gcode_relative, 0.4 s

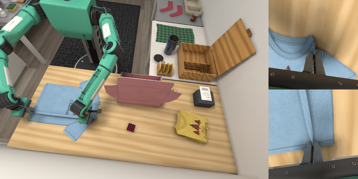R 801 -123 24, 0 0 -100, 100 0 0, 4. L 796 262 25, 0 0 -100, 100 0 0, 4. Base. Camera 984 528 888, -46 1 -89, -11 99 7

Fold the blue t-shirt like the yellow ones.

T1 G91 G1 X0.9 Y-2.8 Z13.1 A0.0 B-1.2 C0.0 S0.9
T2 G91 G1 X1.0 Y-3.0 Z12.8 A-0.1 B-1.2 C0.0 S1.0
